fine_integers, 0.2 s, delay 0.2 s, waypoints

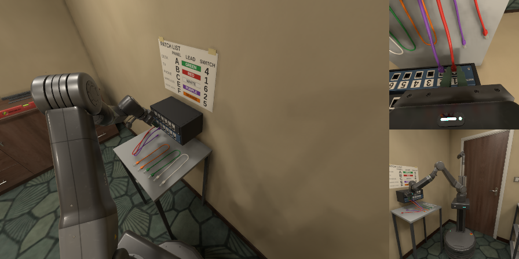R 346 -622 138, -18 -46 -87, 93 -37 0, 12. Base. Head -67 42. Camera -137 -81 718, 28 -69 -67, -92 -38 0
34615,-62201,13820,23065,15623,-6047,1210,0,0,0,-11772,7319

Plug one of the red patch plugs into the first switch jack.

34639,-62176,13820,23002,15688,-6191,2110,3,19,5,-11720,7315
